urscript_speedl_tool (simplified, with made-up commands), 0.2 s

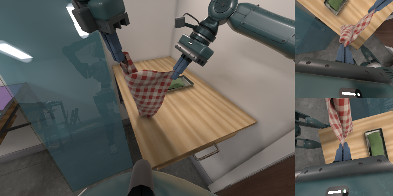R 94 209 353, -48 87 -12, -34 -5 94, 2. L -77 119 298, 17 97 17, 74 -1 -68, 4. Base. Head -2 42. Camera 1251, 0 67 74, 100 0 0

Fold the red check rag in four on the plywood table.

right: speedl(in_tool([-0.006, 0.002, -0.089, 0.08, -0.40, -0.01]), a=5)
right: rq_move(248)
left: speedl(in_tool([-0.022, 0.007, 0.021, -0.15, -0.06, 0.58]), a=5)
left: rq_move(241)
set_base([0.000, 0.000, 0.00])
set_head([0.00, 0.00])
